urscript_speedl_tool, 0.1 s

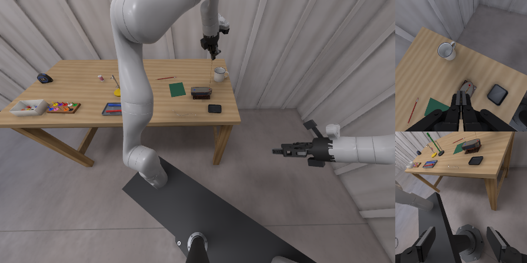R 318 452 238, -60 70 39, 78 43 45, 85. L 86 356 769, 18 92 35, 52 21 -83, 1. Camera 1496, 0 82 58, 100 0 0

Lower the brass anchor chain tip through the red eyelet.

speedl(in_tool([0.000, 0.000, 0.000, 0.00, 0.00, 0.00]), a=5) # right
rq_move(0) # right
speedl(in_tool([0.000, 0.000, 0.000, 0.00, 0.00, 0.00]), a=5) # left
rq_move(255) # left
